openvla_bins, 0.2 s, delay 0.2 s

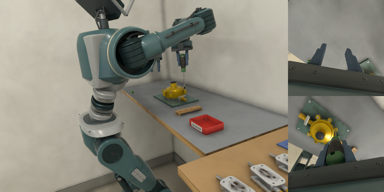R 220 -182 1105, 12 96 26, 93 -2 -36, 33. L 84 -192 1462, 12 95 29, 84 6 -55, 50. Base. Camera 380, -11 -95 -29

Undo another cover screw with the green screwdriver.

127 124 127 129 131 129 0 128 128 128 128 128 128 117 128 128 128
